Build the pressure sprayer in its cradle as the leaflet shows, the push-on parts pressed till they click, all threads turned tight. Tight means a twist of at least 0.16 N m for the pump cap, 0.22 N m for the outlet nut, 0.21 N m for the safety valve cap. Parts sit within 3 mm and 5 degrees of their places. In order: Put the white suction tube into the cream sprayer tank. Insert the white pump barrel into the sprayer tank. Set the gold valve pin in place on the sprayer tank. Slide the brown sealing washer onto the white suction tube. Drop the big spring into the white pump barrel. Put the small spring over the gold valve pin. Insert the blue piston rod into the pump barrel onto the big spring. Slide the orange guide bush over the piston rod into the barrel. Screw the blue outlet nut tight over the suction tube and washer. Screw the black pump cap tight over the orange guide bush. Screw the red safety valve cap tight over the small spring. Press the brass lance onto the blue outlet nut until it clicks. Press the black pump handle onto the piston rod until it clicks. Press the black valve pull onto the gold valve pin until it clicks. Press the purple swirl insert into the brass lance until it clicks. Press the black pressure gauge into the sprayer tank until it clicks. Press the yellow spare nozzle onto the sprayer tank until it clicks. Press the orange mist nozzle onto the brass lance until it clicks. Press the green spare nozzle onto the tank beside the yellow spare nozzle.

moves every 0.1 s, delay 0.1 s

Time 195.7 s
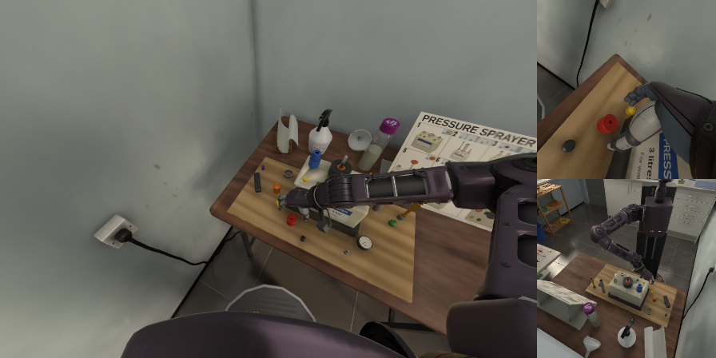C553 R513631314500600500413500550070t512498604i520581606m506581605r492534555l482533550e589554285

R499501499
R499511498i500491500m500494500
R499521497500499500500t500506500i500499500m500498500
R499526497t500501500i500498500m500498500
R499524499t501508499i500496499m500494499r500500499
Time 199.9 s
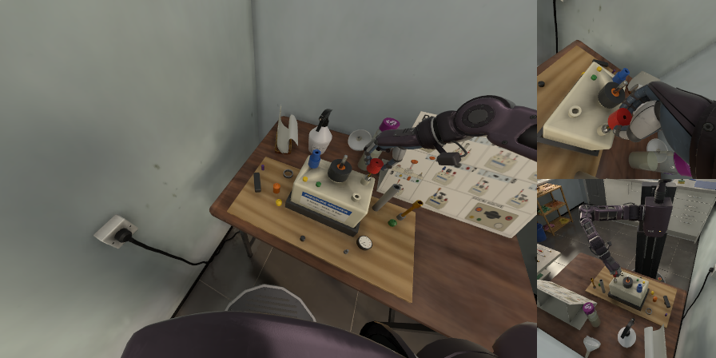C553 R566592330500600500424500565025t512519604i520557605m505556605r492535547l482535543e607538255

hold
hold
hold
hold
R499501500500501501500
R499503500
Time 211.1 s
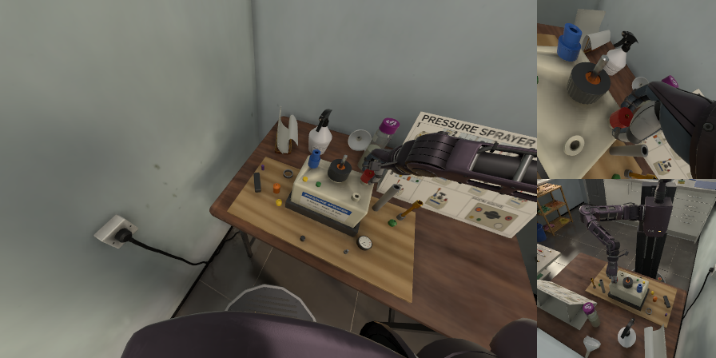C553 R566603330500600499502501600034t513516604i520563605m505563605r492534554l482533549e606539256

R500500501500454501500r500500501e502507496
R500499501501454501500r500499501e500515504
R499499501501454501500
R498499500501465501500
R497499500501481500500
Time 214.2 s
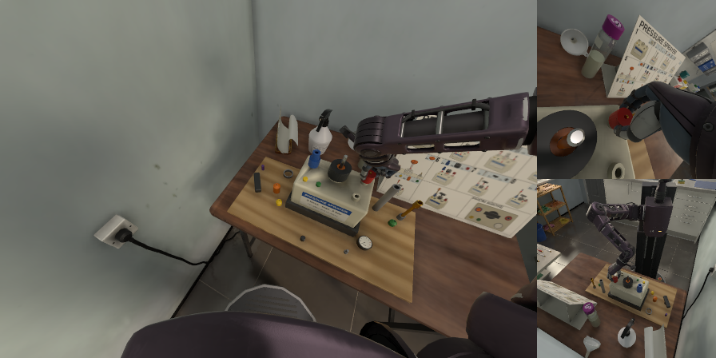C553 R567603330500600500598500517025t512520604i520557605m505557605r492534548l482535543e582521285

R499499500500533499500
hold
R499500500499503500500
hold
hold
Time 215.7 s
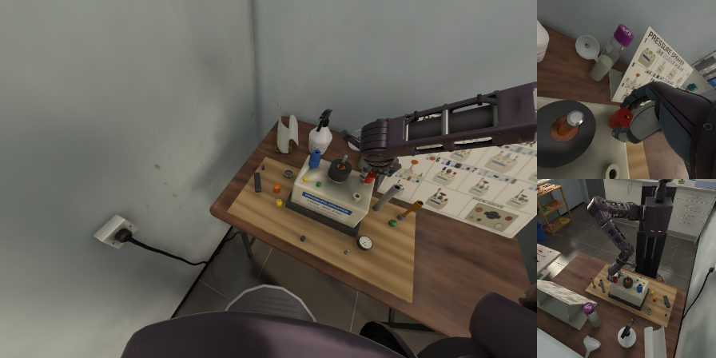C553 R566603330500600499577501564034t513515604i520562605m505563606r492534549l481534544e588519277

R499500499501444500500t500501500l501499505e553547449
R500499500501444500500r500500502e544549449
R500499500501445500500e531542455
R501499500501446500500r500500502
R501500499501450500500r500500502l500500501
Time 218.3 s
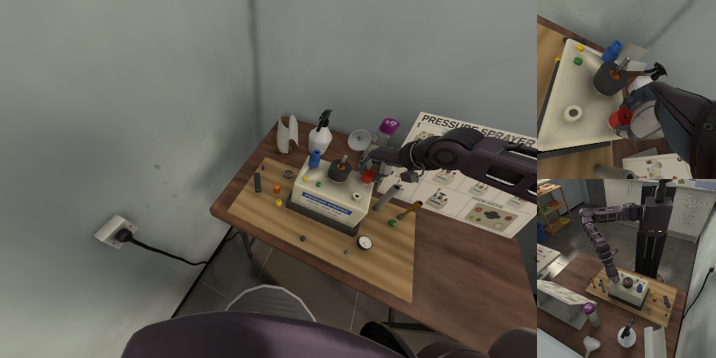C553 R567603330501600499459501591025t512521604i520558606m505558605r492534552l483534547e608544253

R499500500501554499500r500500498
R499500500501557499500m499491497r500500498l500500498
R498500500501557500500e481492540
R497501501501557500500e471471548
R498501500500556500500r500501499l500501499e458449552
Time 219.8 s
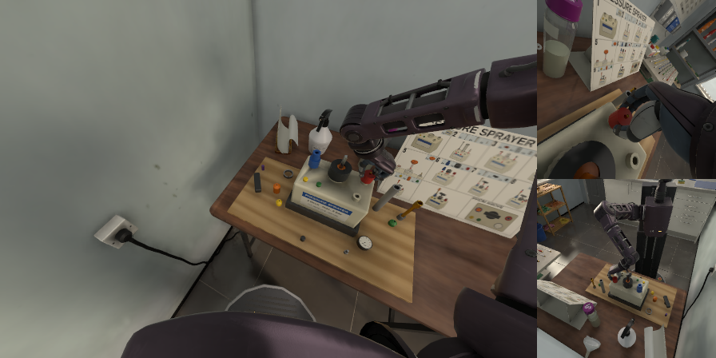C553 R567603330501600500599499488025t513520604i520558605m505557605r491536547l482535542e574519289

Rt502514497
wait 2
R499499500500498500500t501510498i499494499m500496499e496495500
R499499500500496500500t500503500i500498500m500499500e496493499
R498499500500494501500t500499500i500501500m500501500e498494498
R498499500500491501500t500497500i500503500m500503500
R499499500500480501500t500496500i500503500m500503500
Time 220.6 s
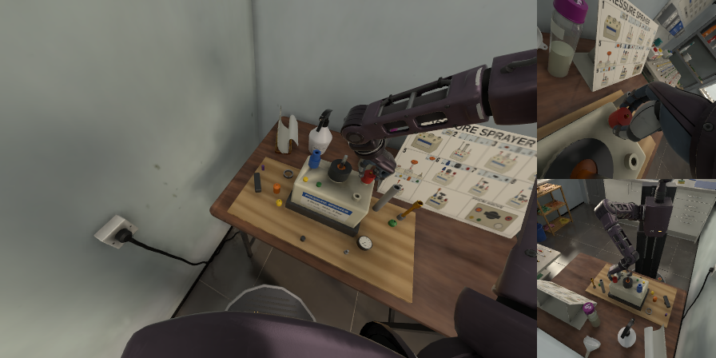C553 R567603330500600500600500496029t513518605i520560606m505560605r491536547l481535542e573517289

R499499500500466500500e521499484
R499500499501454500500
R499500498501448500500i500501500m500501500r500500501l500500501e541509469
R499500498500444501500r501497503l501498504e551522460
R499499499500444501500t500501500r500498505l500499503e557539452
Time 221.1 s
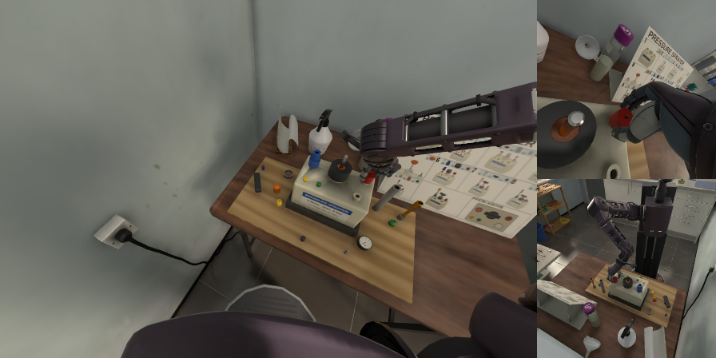C553 R567603330500600499577501564034t513515605i520562606m505562605r491535548l482535544e589520277

R499500499501444500500r500499503l501498504e553548448
R500499500501445500500r500500502l500500503e543548449
R500499500501445500500r500500502e531541454
R500499500501446500500l500500501e520532464
R500500499501450500500r500500502l500500501
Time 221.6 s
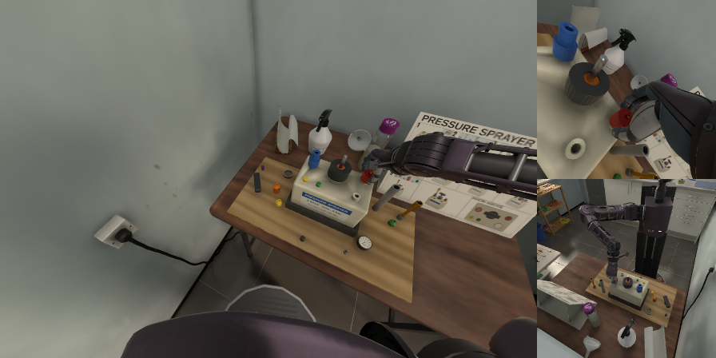C553 R566603330500600499505501600034t513516605i520563606m505562605r492534553l482534548e605537259

R500500500500454501500r500500502
R500500501500456501500l500500501e501507499
R500499502501455500500r500500502e500517505
R499499500501456500500r500500501e499522509
R499499499501468501500l501500501
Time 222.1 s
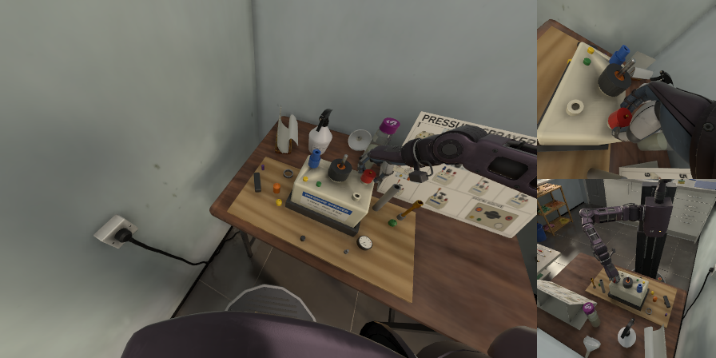C553 R567603330500600500435500576034t513516605i520563606m505562605r492533555l481533549e608543254

R498499499501483501500l501499501
hold
hold
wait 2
R499501500t500504500i500494500m501496500
R499501500499501499500t500505500i500493500m501495500
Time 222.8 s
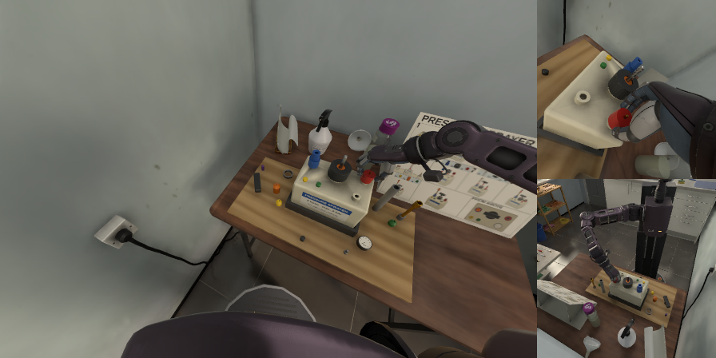C553 R566603330499600500420499560034t513516605i520563606m505562605r492533555l482533550e607548256

Rt500505500i499493500m500495500
Rt499500500i499498500m500494500
Rt500505499i499495499m500498499
R499500499500503499500t501512497i499492498m500496498r500501498l500500498
R500500499500517499500t502519495i499489497m499493497r500500497
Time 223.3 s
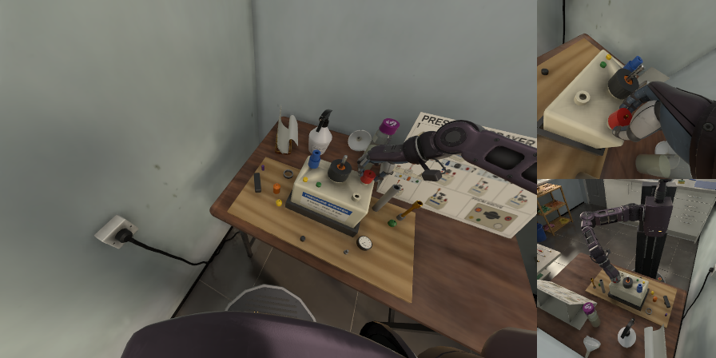C553 R566604330500600500420500560027t512518605i520558606m505557606r492533555l482533550e607548257

R500500499500533499500t502520495i499489497m499492497l501500498
R499500499500544500500i498488497m500491497r500500498l501500498
R499500499500547500500m500491497r500500498
R499500499500549500500r500500498l500500498
R499500500501552500500r500500498l500500498
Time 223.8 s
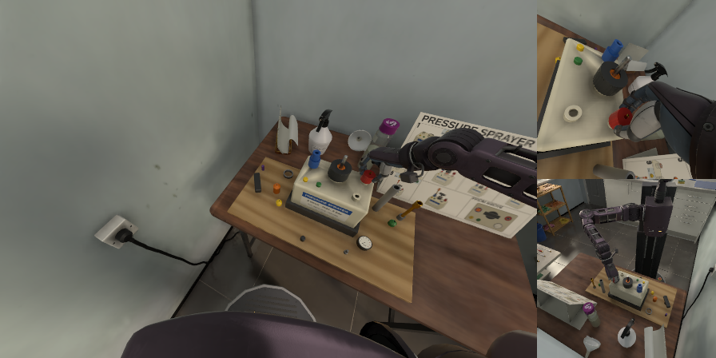C553 R567604330501600499459501591025t511520604i520557606m505557605r492534552l483533547e608546253

R499500500501555500500
R499500501501557499500t504519495r500500498l500501498
R498500501500556499500e481488541
R497501500500553500500e473467546
R497501500500549500500r500501499l500501499e462446548
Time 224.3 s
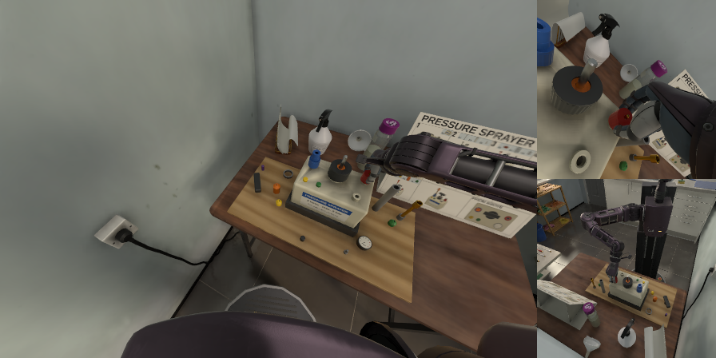C553 R566604330500600499553501585025t511520605i520557606m505557605r492533549l482534544e602542267

R498500500499551499500e452441548
R500500500499554499500e445449545
R500500500499557499500e444464540
R500500500500556499500t505519494i499488496r500501499l500501499e448475533
R499500500500541499500e463486522
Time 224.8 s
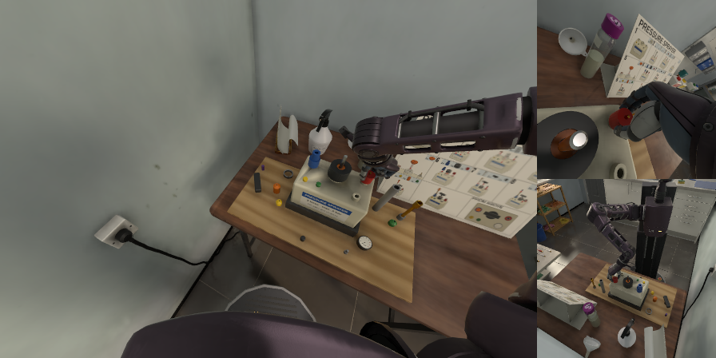C553 R567604330500600500599500515025t511520605i520557606m505557605r492534548l482534543e579521287

R499500500500520500500
hold
Rt505519495r499501499
R498499500
Rt503512498i499493499m500495499
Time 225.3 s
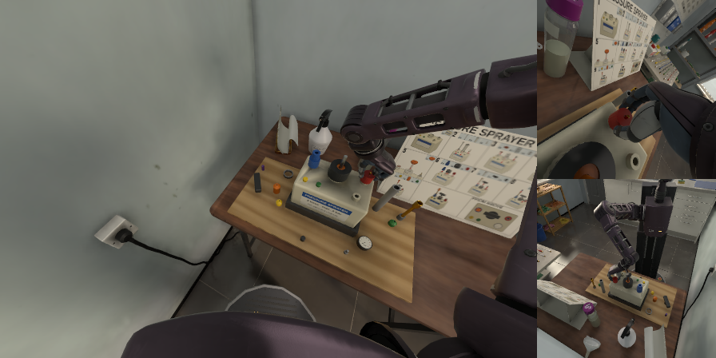C553 R567604330500600500599500488025t512519604i521556606m505556605r492536547l482535543e574519289

R498499501500501500500t500502500i500499500m500499500r501499501e496497501
Rt500498500i500501500m500502500e494496501
R497499500t500496500i500503500m500504500
R498500500500492500500t500496499i500504499m500504499
R499500499500473500500
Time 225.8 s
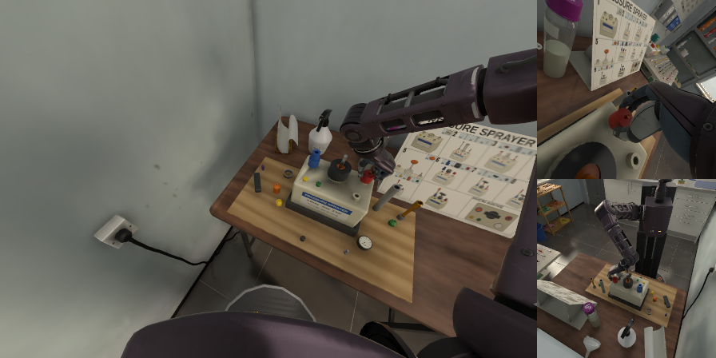C553 R567603330500600500599500488030t512517605i521559606m505559606r492535548l482535543e572518290

R500500499500455500500t500499500e526497480
R499499498500445501500t501501500i499502500m500501500r500500502l500499501e536501472
R498499499500444501500r499500503l500498504e545512466
R498499499500444501500r499499503l500499503e552527459
R498500500500443500500r499499505l501498503e557541451
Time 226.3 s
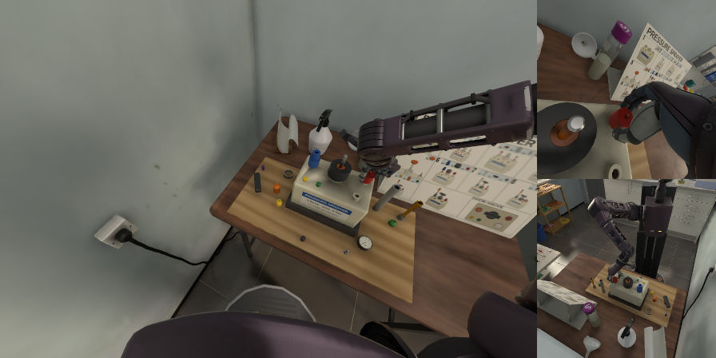C553 R566604331500600499580501560035t512515604i520563605m505562605r492535550l482534545e590521276

R499500499501444500500l501499504e551548448
R500499499501445500500r500500504e540547450
R500499499501445501500r500500502e528541457
R501499500500447501500l500500501e518527467
R501500500500451501500
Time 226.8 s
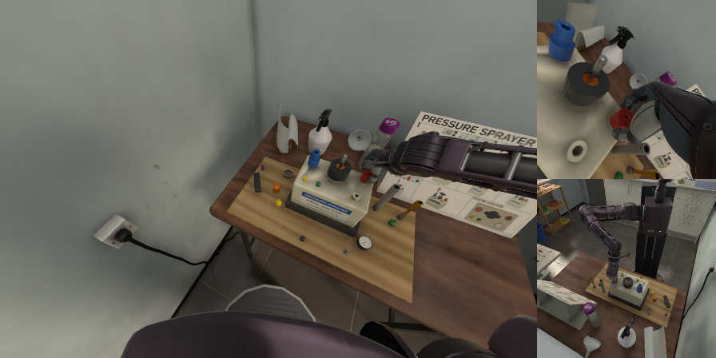C553 R566604330500600499509501600035t512515604i520563605m505562605r491534555l482533549e605538258

R500500501500455501500
R499499501501456500500e501509500
R499499501501455500500e500518505
R499499500501458501500
R498499499501472501500
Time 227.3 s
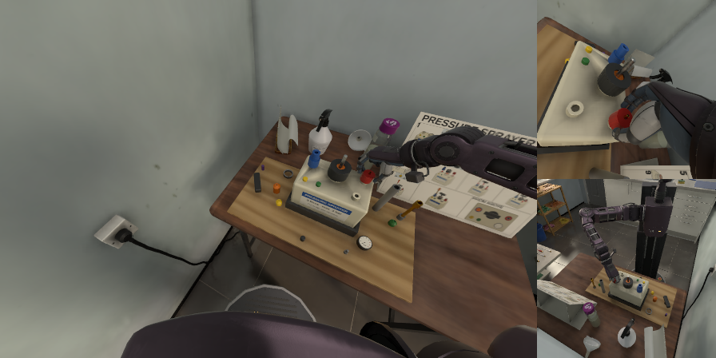C553 R566604331501600499437501578035t512515604i520563605m505562605r491534555l482533550e607544255

R498499499
hold
hold
hold
hold
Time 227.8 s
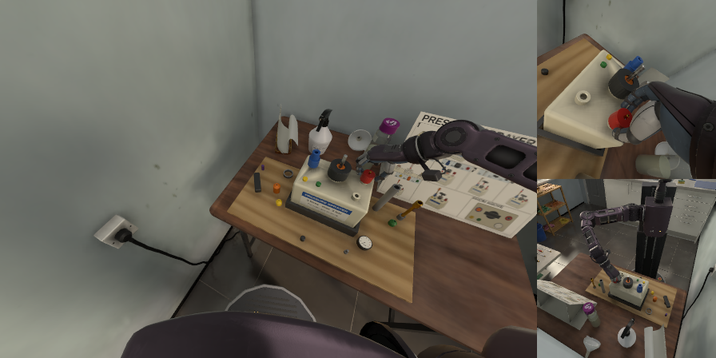C553 R566603330500600500420500560035t512515604i520563605m505562605r491534555l482533550e607546257

R499500500t500504500i500495500m500496500
hold
Rt500504500i500495500m500496500
Rt500499500i500495500m500496500
Ri499500500m500498500
R499500500500502499500t501506499i499497499m500498499
R500500499499517499500t501514498i499494498m500495498r500500498l500501498
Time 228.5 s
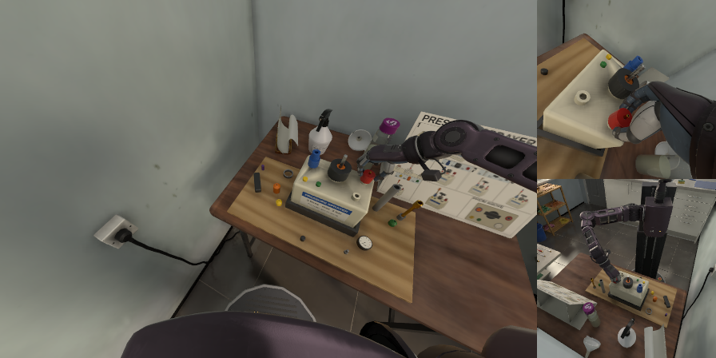C553 R566604331500600500420500560029t512517604i520558606m505558605r491534555l482533550e607546257

R500500499500533499500t502518496i499491498m500493497l501500498
R499500499500544500500r500500497l501500498
R498500499500546500500t502516496i499489497m499491497l501500498e503502492
R498500499500548500500r500500498
R499500500501552500500r500500498l500500498
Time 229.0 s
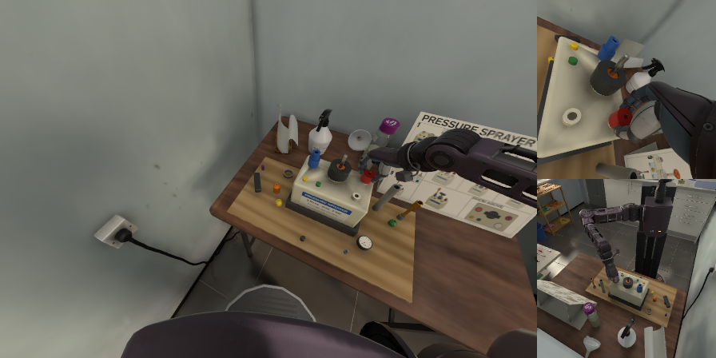C553 R566604330501600499466501594025t511520604i520557605m505557605r492534552l483533547e608545253

R499500500501555500500i498490498r500500498l500500498
R499500500501557500500
R498500500500556499500t503517496r500500498l500501498e482488540
R497501501500552499500e474470546
R497501501499548499500e464450548
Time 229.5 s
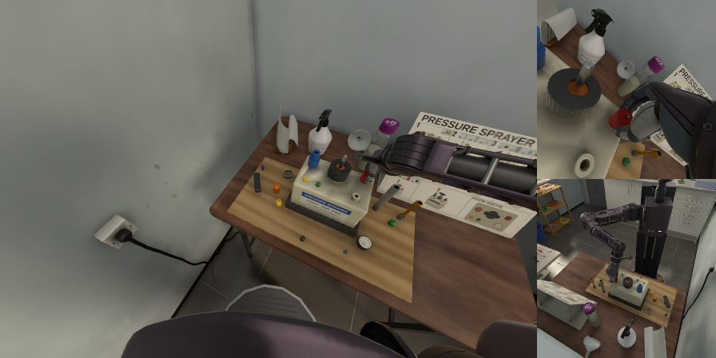C553 R566604331499600500559500581025t511519604i520557606m505557605r492533549l482534544e602543267

R498500500499549499500i499491497r500501499l500501499e454444547
R500500499499554499500e445447545
R500500499499557499500t506517495r500501499e443459540
R499500499499557499500e447474534
R499499500500542499500e462486523
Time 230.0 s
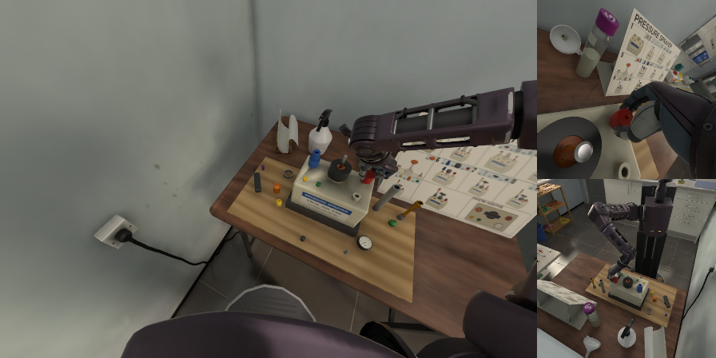C553 R567604330500600500600500508025t512520604i520557605m505558605r492535548l482535543e579521287

R498499500500522499500
Rt504517496r500501499
hold
Rt503513497i499493498m500493498
Rt502507499i499496499m500496499
R498499499499500501500t500502500i500499500m500499500e498497500
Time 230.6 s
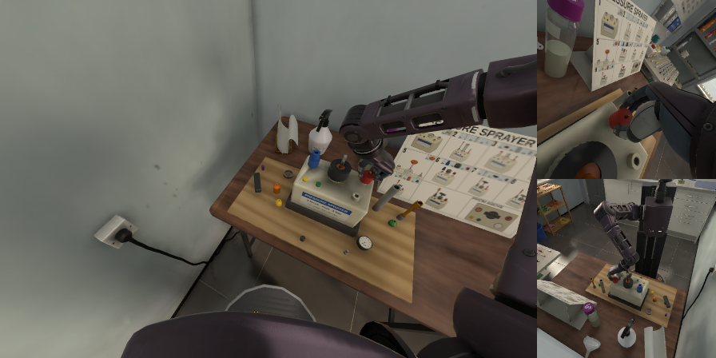C553 R567604330501600500599499489025t512520604i520557605m505558605r492535547l482535543e574520290

Rt500499500i500501500m500501500e496496500
Rt500497500i500503500m500503500
R498500499500494500500t500497500
R499500499500475500500
R500500499500457500500e524496481
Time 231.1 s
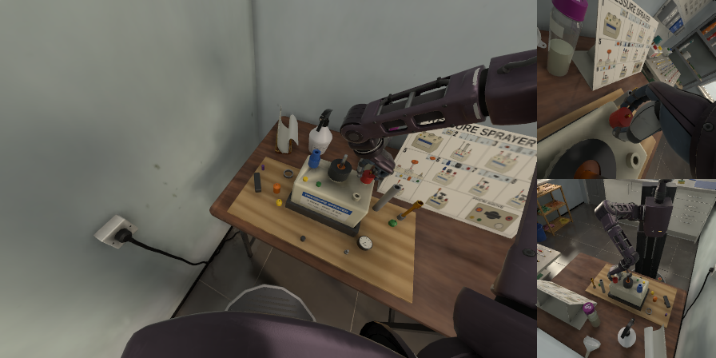C553 R566604330500600499600500500033t512516604i520561605m505561605r492535547l482535543e574518288

R499499499501446500500i500501500m500501500r500499501l500500501e535500473
R499499498501444501500r500499504l500500502e544510466
R498499499500443501500r500499503l500499503e553525458
R498500499500444501500t501500500i500501500r500499505l501498505e556540452
R499500500501444501500m501501500l500499503e551547448
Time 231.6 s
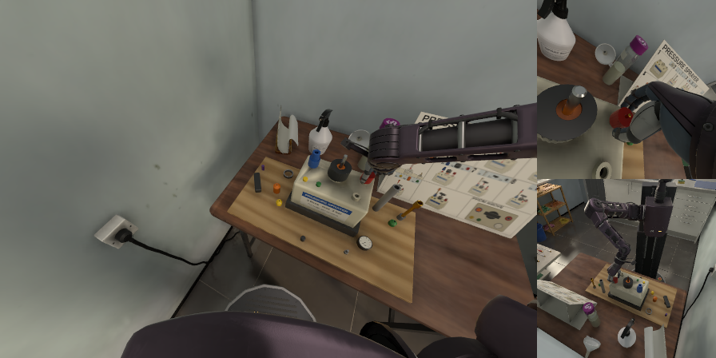C553 R566604330499600498568502574034t512515604i520562605m505562605r492534550l482534545e590521276

R500499499501445501500r500500504l500500502e541546449
R500499499501445500500r500500502l500500501e529541456
R501499499501447500500r500500502l501499502e518529467
R500500500501451501500l500500501
R500499501500455501500l500500501
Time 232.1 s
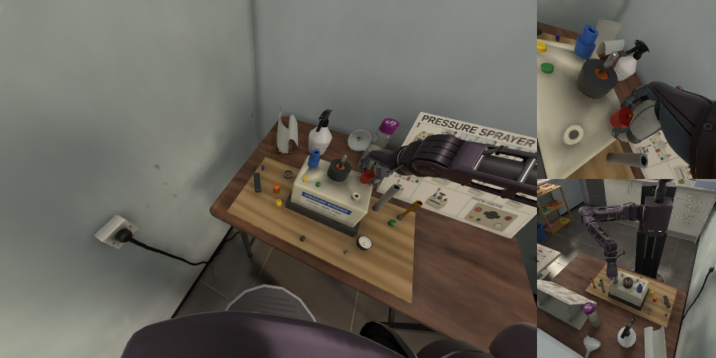C553 R566604330500600499483502599035t513516604i520562605m506563605r492534555l482533549e607540256

R500499502501456501500e501510500
R499499501501455500500e500519505
R499500500501457501500
R498499499501471501500
hold
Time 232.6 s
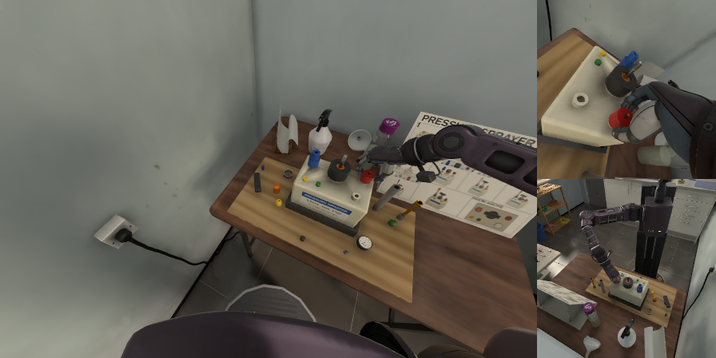C553 R566604330499600499421500562035t513516604i520562605m506563605r492534555l482533550e607547257

R498499499500497500500
hold
hold
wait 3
R500500499500500499500
hold
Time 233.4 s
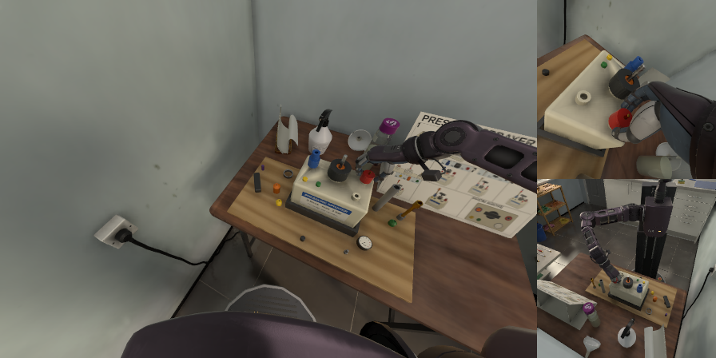C553 R566604330499600499420500560035t513516604i520562605m506563605r492534555l482533550e607547257

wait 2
Rt500505500i500495500m500495500
R498500500
Rt500505500i500495500m500495500
R498500500501501500500t499500500i500499500m500499500
Rt500507499i500497499m500497499r500500499
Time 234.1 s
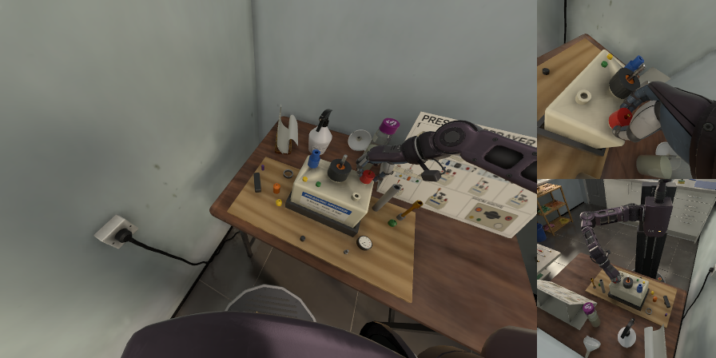C553 R566604330500600499420500560028t513518605i520558606m506559606r492534555l482533550e607547257

R499500499501503500500t501514497i499494499m499494498r500500498l501500498
R500500499500517500500t502519495i499492498m499492497r500500497
R499500500500533500500
R499500500500544499500t502518495i499491498m500491497r500500498l500500498
R499500499500546500500r500500498e503503492
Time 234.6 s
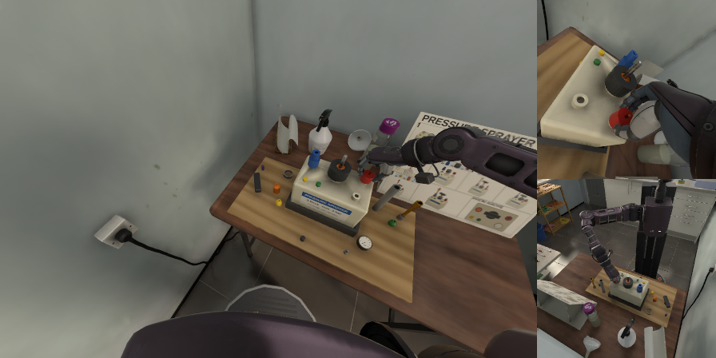C553 R566604330500600500439500579025t513520604i520557605m505558605r492534553l483533548e608546253

R499500500500549500500r500500498l500500498
R499500500500552500500r500500498l501501498
R499500500500555500500
R499500501501556500500r500500498l500501498e489498529
R499500501501556500500e482488539
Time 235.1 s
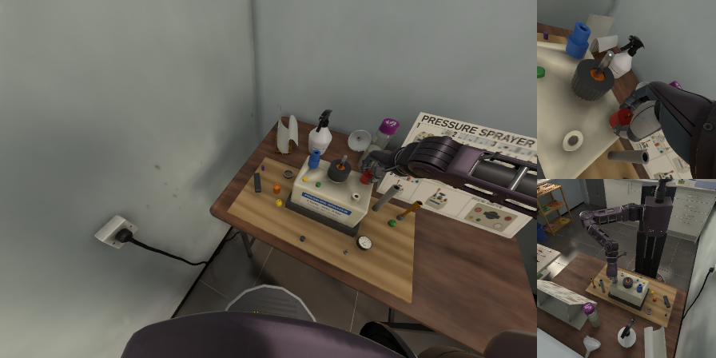C553 R566605330500600499510501600025t512520604i520557605m505558605r492533550l483534545e607548256

R498500500500553500500e474468545
R498500500499550500500r499501499l500501499e464449548
R499500500499551500500e452440549
R500500500499554499500e445447546
R500500499499556499500e444461539
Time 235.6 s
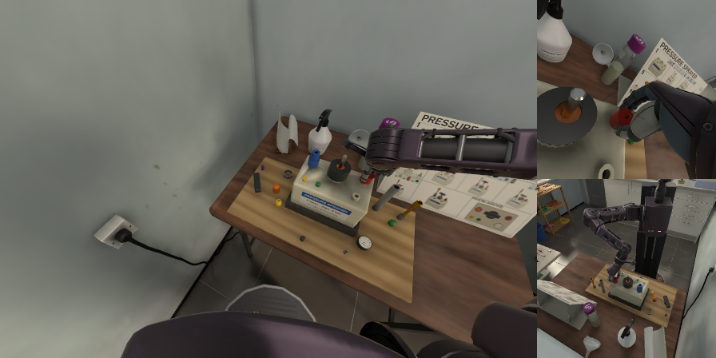C553 R566605331499600501587501550025t511521604i520557605m505559605r491534548l482535543e588527281

R499499499499556499500t504518495i499491497r500501499e448475533
R499499500499542500500e464487521
hold
R498499499500505500500
hold
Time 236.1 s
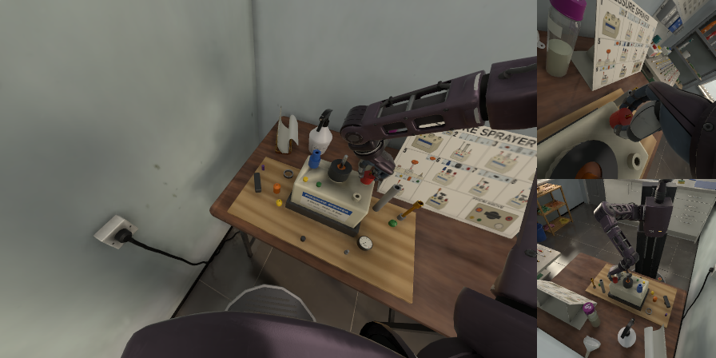C553 R567604330500600500599500488025t512521604i520557605m505558605r492535547l482535543e574520289

hold
Rt502511498i499494499m500494499r500501500
Rt500502500i500499500m500499500r500501500e497495500
Rt500498500i500502500m500502500r500499500
R499499499500497500500t500496500i500503500m500503500r500499500
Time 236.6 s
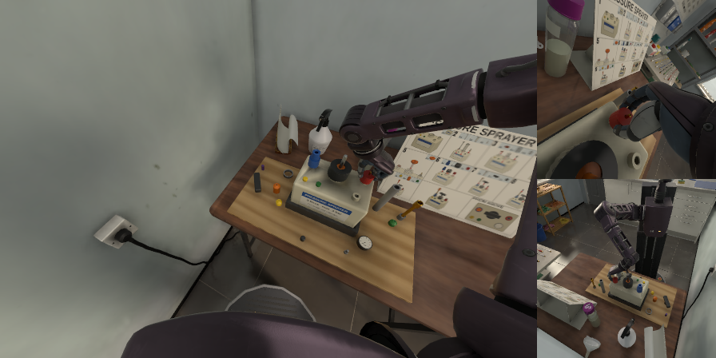C553 R566604330500600500599500488028t512519605i521559605m506560606r492536547l482535543e573519290

R499499499500479500500i500503500m500503500
R500499499500460500500
R499499498500447500500r500500502l500499502e532498474
R499499498500444501500r500499505l500499503e542508467
R498500499500444501500i499501500l501498503e552523460
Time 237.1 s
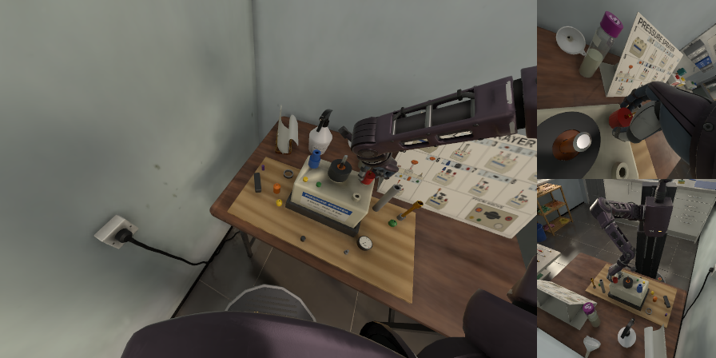C553 R566604330500600499587501549033t512516604i521562605m506563606r492534550l482534545e584518281

R499500500501444500500l500499504e556537453
R499500500501444500500r500500502e553547448
R500499499501444500500r500500502l500500503e543548448
R500499499501444500500e532541452
R500499499500445500500r500500502e520530464
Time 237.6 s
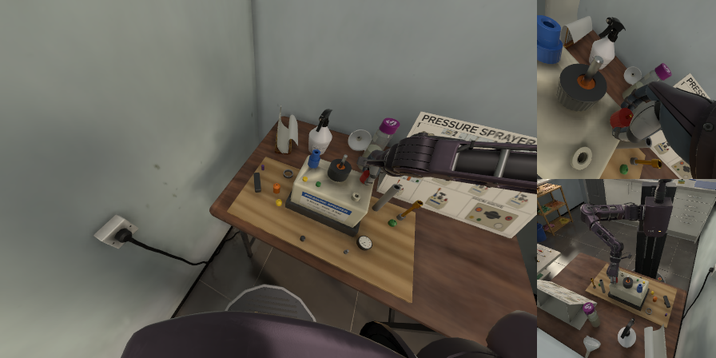C553 R566604330500600499513501599034t512516604i520562605m506563606r492534554l482533549e605537259

R500500500500450501500
R500500501500454501500
R500499501501462501500
R499499501501477500500
R499499500501491500500
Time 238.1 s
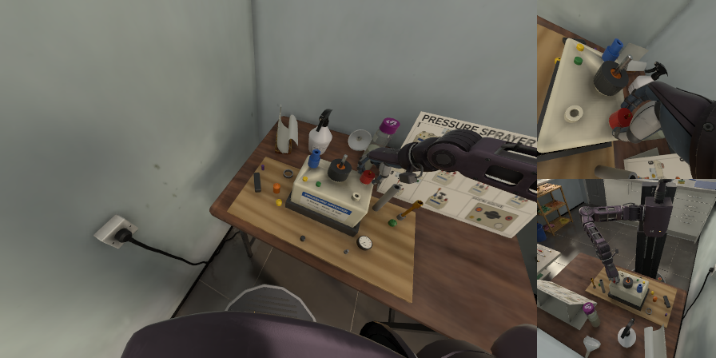C553 R566604330500600500448500585034t512516604i520562605m506563606r492534555l482533550e607541254

hold
hold
R499500499t500504500i500496500m500495500
Rt500505500i500495500m500494500
Rt500505500i500495500m500494500
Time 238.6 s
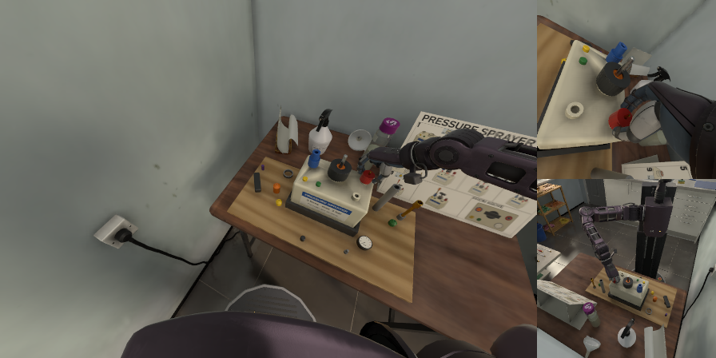C553 R566604330500600500446500584029t512518605i520560606m506560606r492534555l482533550e607541254

R499500500t500499500i500494500m500498499
Rt501515496i499493498m499492497r500500499
R500500499500503500500t503531488i498486495m499485493r500500498l500500498
R500501498499517499500t505541479i498480492m499480490e502507496
R499500499499532499500t506539481r500500497l501500498e504514494
R499500500500540500500i497479492m499479491l501501498
